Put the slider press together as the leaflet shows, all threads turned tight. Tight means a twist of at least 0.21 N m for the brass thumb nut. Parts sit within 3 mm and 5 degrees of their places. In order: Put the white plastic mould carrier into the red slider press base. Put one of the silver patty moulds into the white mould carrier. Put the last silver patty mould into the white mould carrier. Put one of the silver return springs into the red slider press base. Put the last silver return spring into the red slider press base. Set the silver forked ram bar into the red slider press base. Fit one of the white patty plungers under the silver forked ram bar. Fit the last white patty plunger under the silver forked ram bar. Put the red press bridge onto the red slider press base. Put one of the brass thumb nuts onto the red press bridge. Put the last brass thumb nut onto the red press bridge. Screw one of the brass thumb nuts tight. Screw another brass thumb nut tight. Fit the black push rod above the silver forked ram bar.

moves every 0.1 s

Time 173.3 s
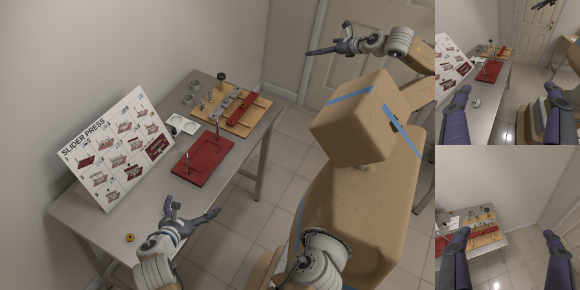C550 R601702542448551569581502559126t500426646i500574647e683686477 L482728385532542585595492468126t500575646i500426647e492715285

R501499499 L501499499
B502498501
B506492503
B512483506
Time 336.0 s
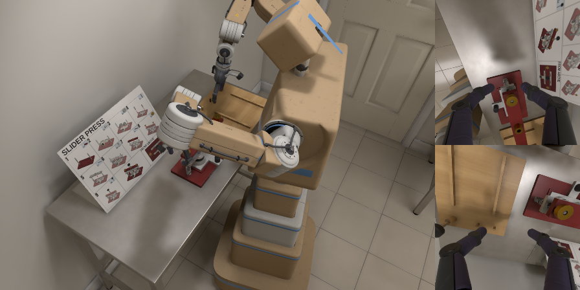C550 R501759540488599502467498406073t500455646i500544647e532666581 L464755452488599510426484566047t500532646i500469647e479659397

R505504551502500505500 L485502463509454502500e502507463
R506503552502500506500 L484503461510453502500e503512460
R506503551503500506500 L483503462510455501500e502521459
R507502552504500506500 L483504460511454501500
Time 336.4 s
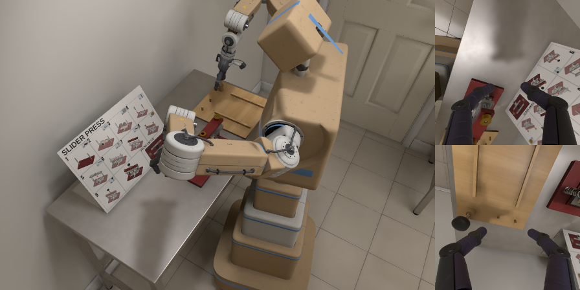C550 R503761562480598504467497406073t500455646i500544647e549671597 L457757436478597513403478502047t500532646i500469647e480664379

R508501550504500507500 L483504461511454501500e507522462
R510500550504500508500 L483504462512454502500e509523465
R512501550504500509500 L483503462513454502500
R512505544505500510500 L485503464513455502500
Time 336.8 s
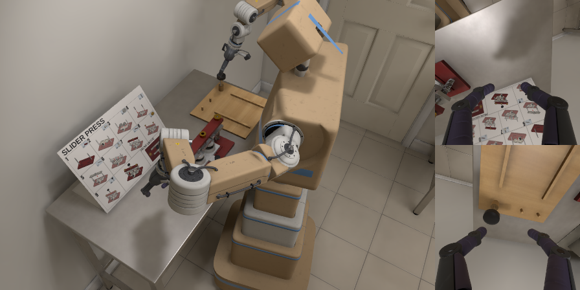C550 R507762587467594509468498405074t500455646i500544647e570680607 L448759417467594512431484429047t500532646i500469647e485674363

R511509536505500509500 L486503467513457502500
R506512521504500506500 L488502473512463502500
R501514508 L490502478510468502500
R499508500501500501500 L494501486507478502500
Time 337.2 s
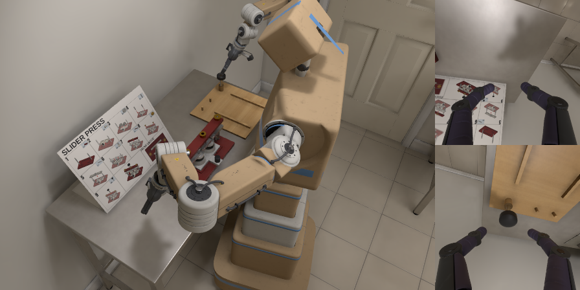C550 R509768595461591513468500405074t500455646i500544647e582688610 L442760406460591508476497403047t500532646i500469647e489679355

R500502499 L497499492504488501500
L500498496502494501500
hold
hold
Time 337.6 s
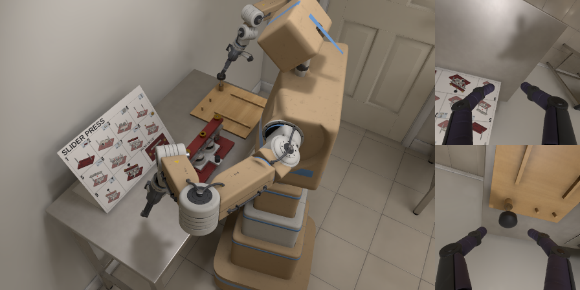C550 R509768595460591513468500405074t500455646i500544647e582688610 L442760405458591507484500401047t500532646i500469647e490680353

hold
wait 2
R500498499
hold
hold
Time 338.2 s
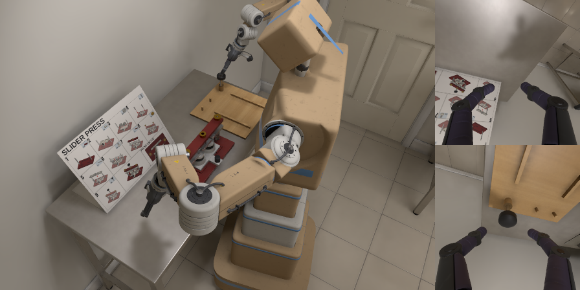C550 R508768594460591513468500405074t500455646i500544647e582688610 L442760405458591507484500401047t500532646i500469647e490680353

R501499499
hold
R501500499t500505500i500495500
R499507500
R497514501t500505500i500495500
R497517501t500505500i500495500
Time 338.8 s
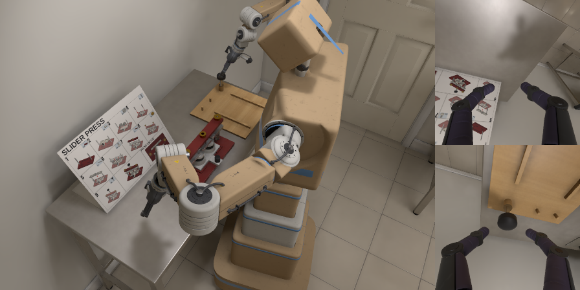C550 R508770594460591513468500405066t500459646i500541647e580689610 L442760405458591507484500401047t500532646i500469647e490680353

R498516501t500505500i500495500
R499513501t500505500i500495500e496510501
R499510500t500505500i500495500
R500506500t500505500i500495500
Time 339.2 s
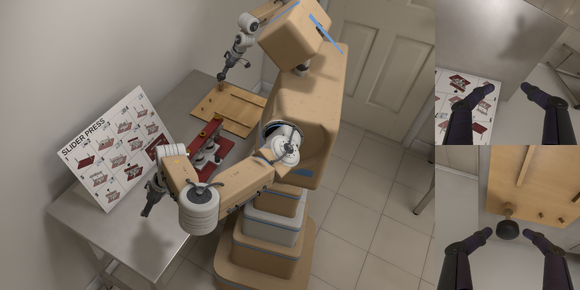C550 R506777595460591513468500405054t500465646i500535647e578692610 L442760405458591507484500401047t500532646i500469647e490680353

Rt500505500i500495500
Rt500505500i500494500
Rt500505500i500494500
Rt500505500i500494500
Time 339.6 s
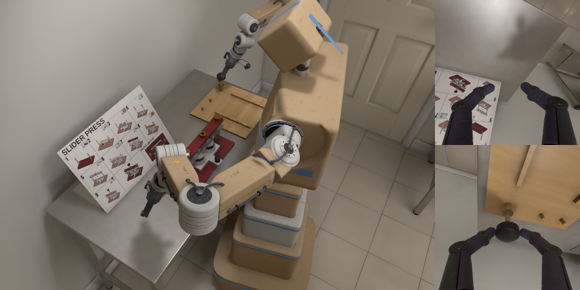C550 R506779595460591513468500405041t500471646i500529647e578692610 L442760405458591507484500401047t500532646i500469647e490680353

Rt500502500i500495499
Rt500509497i500485495
Rt500515495i500476492
Rt500518494i500474491
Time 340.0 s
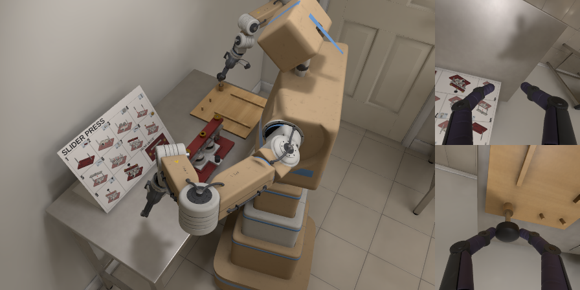C550 R506779595460591513468500405037t500473646i500526646e578692610 L442760405458591507484500401047t500532646i500469647e490680353

Rt500518494i500474491
hold
Rt500518494
R501497499
R501489499
R502479499
R502474499
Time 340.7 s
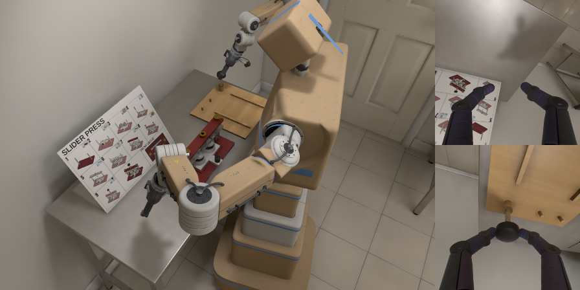C550 R506774595460591513468500405037t500473646i500526646e579691610 L442760405458591507484500401047t500532646i500469647e490680353

R500473497500499500500
R494473486500494499500
R487475473500488498500
R482479461499486497500
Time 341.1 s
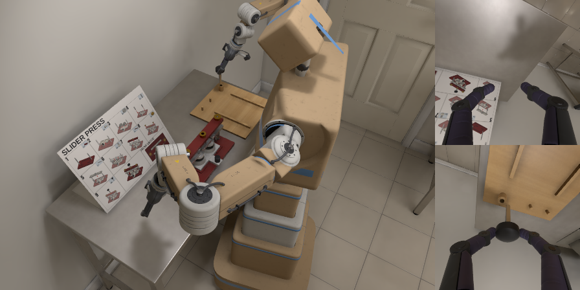C550 R504764589460591510477500403037t500473646i500526646e576687609 L442760405458591507484500401047t500532646i500469647e490680353

R481482454499487497500
R483484451499488497500e458477486
R485484450499489498500
R487484449499490498500
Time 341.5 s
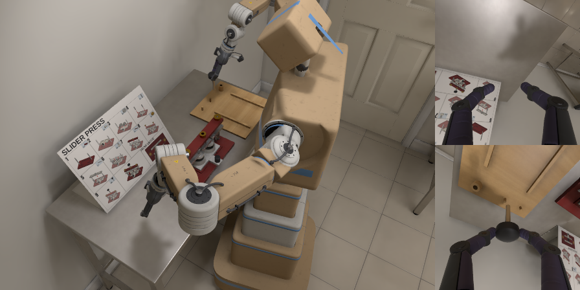C550 R496757569463593502495500400037t500473646i500526646e558678603 L442760405458591507484500401047t500532646i500469647e490680353

R489485449499490498500
R491485449498490499500
R492485449498490500500
R493484449499490501500e471483471
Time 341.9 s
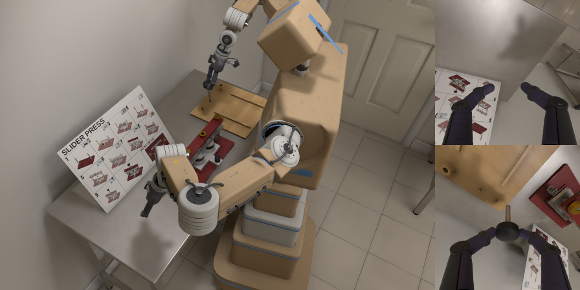C550 R491752549465593496508498400037t500473646i500526646e543671593 L442760405458591507484500401047t500532646i500469647e490680353

R494484449499490501500e473483468
R495484449499491501500e475485467
R496483449499491501500
R497482448499490502500
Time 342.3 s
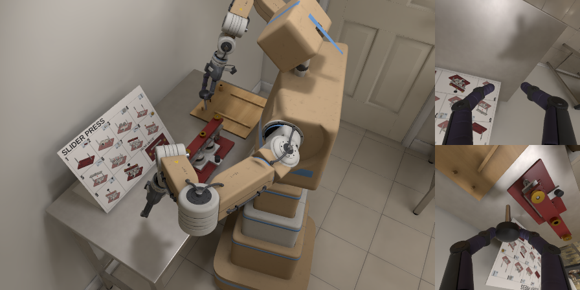C550 R488745523465593490524498403037t500473646i500526646e532663578 L442760405458591507484500401047t500532646i500469647e490680353

R498483449500489502500
R499484448500489502500
R499485449500488503500
R500488453500487503500e491492466
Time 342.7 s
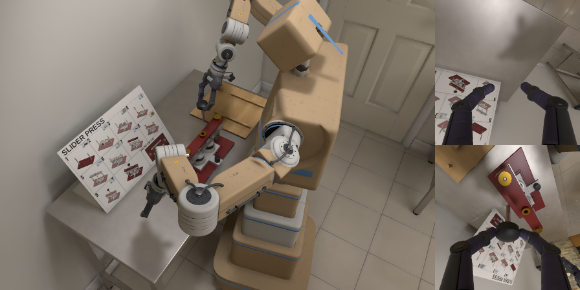C550 R486738501464592484539500408037t500473646i500526646e525659562 L442760405458591507484500401047t500532646i500469647e490680353

R501493458499487503500e493496471
R502501474499490502500 Le499497502
R502508491499494501500
R501507500
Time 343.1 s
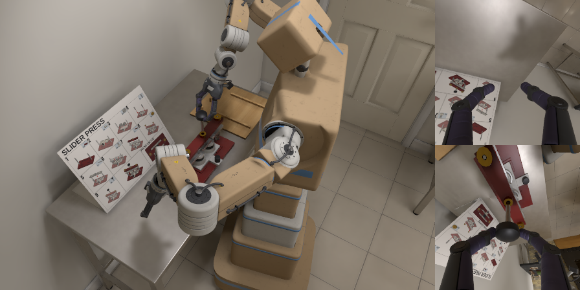C550 R486739488465591479552501415037t500473646i500526646e522659554 L442760405458590507484500401047t500532646i500469647e490679354

hold
hold
R502498500
hold
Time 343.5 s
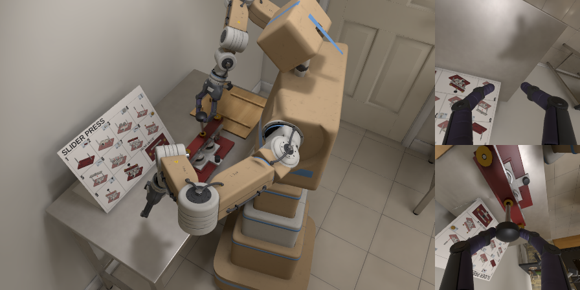C550 R486740488465591478553500415037t500473646i500526646e522659554 L442760405458591507484500401047t500532646i500469647e490679354

hold
R502499502
R502499503
hold
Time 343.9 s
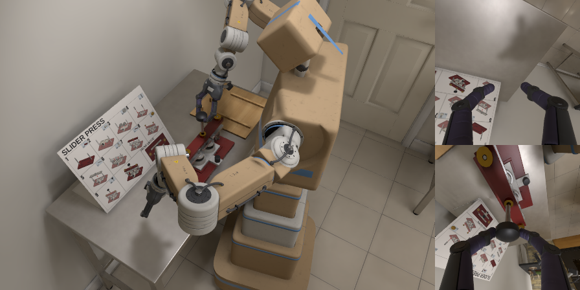C550 R486740489464591478553500415037t500473646i500526646e522659554 L442760405458591507484500401047t500532646i500469647e490679354

R502498501
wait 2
R502500501
R503501500499499501500
R503502500
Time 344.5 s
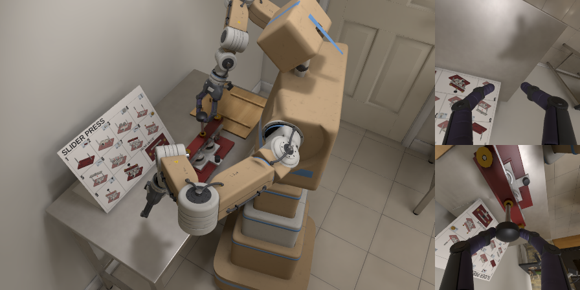C550 R487740489464591478553500415037t500473646i500526646e522660555 L442760405458591507484500401047t500532646i500469647e490679354

R502503501
R502504501
R502504501
R502504501
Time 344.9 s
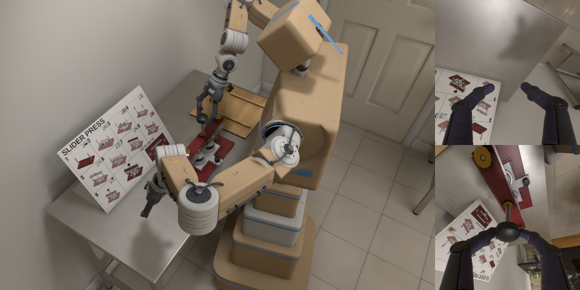C550 R487742489464590477553500415037t500473646i500526646e521661555 L442760405458591507484500401047t500532646i500469647e490679354

R502505501
R502504501
R501504501
R501504500
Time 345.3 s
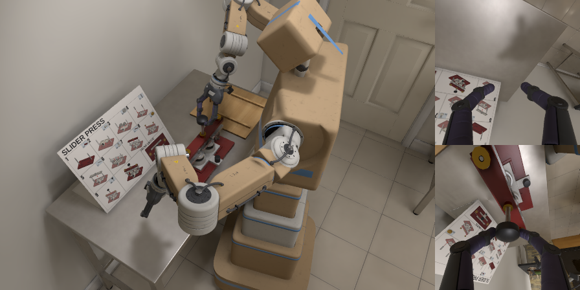C550 R487745489464591477553500415037t500473646i500526646e520663555 L442760405458591507484500401047t500532646i500469647e490679354

R502504500
R502504501
R502504501
R502504501
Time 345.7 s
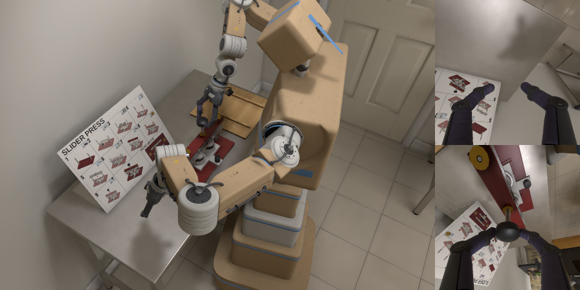C550 R487747489464590477553500415037t500473646i500526646e519664554 L442760405458591507484500401047t500532646i500469647e490679354

R502504501
R502504501
R502504500
R502504500
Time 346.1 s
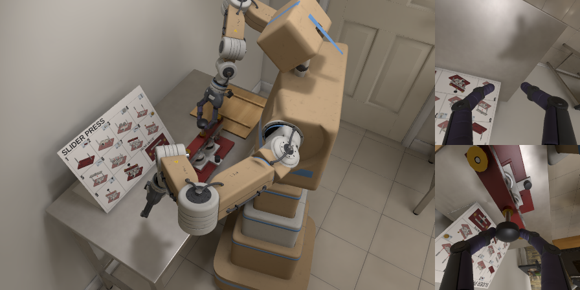C550 R487750489464591477553500415037t500473646i500526646e518666554 L442760405458591507484500401047t500532646i500469647e490679354

R501503501
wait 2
Rt500516495i500476492
R502500501t500508498i500489497
Rt500499500i500501500
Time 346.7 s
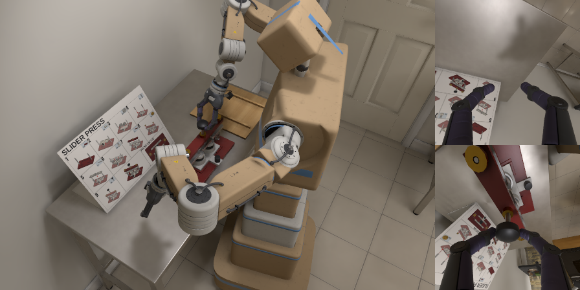C550 R487751489464590477553500415037t500473646i500527646e518667554 L442760405458591507484500401047t500532646i500469647e490679354

R502497501t500497500i500502500
R503490501t500495500i500504500
R504482502t500487500i500513500
R505478506500503500500t500486500i500514500
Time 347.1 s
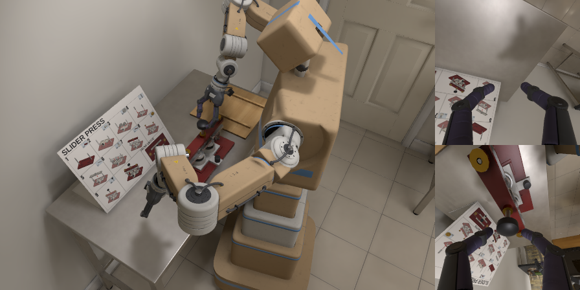C550 R488746489464590477553500415056t500463646i500536647e519665555 L442760405458591507484500401047t500532646i500469647e490679354

R506478512500505500500t500490500
R506482526500509500500
R506487540500512500500t500499500e517489526
R506492548500513500500
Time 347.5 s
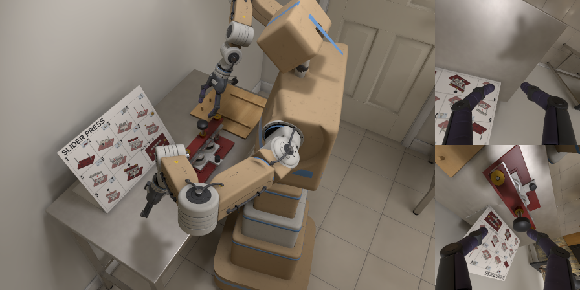C550 R489739502461590483540500408070t500456646i500543647e525659562 L442760405458591507484500401047t500532646i500469647e490679354

R506494549500512500500
R505495545501511500500
R505496540501510499500
R504497530500509499500
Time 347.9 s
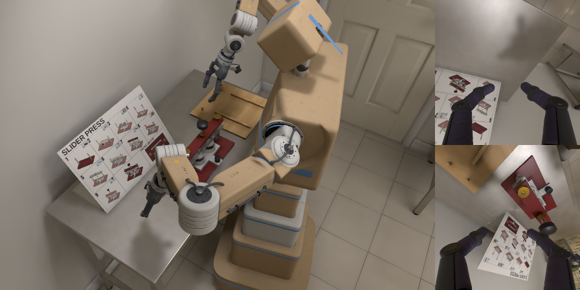C550 R491738519459590488527500404070t500456646i500543647e533659576 L442760405458591507484500401047t500532646i500469647e490679354

R503497520500507500500
R502498510
hold
hold
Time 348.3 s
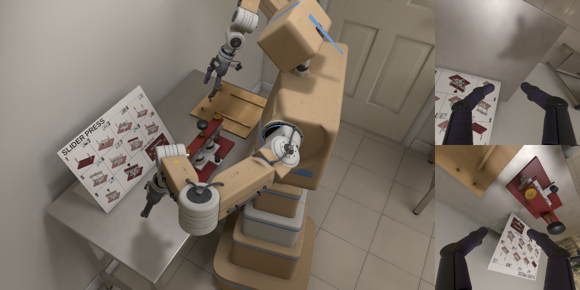C550 R491738524458590491521500402070t500456646i500543647e536659579 L442760405458591507484500401047t500532646i500469647e490679354

hold
hold
hold
hold
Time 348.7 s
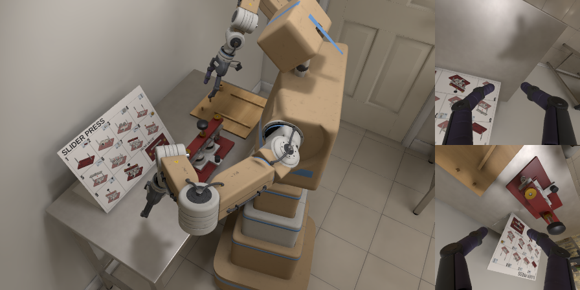C550 R491738524458590491521500402070t500456646i500543647e536659579 L442760405458591507484500401047t500532646i500469647e490679354

hold
hold
hold
hold
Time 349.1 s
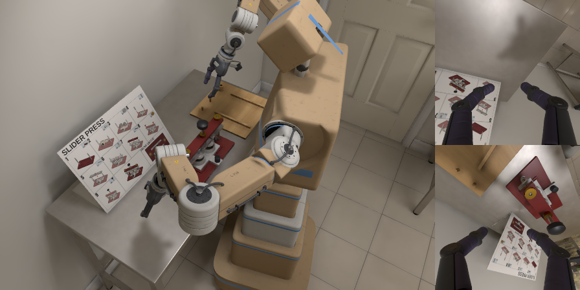C550 R491738524458590491521500402070t500456646i500543647e536659579 L442760405458591507484500401047t500532646i500469647e490679354

done
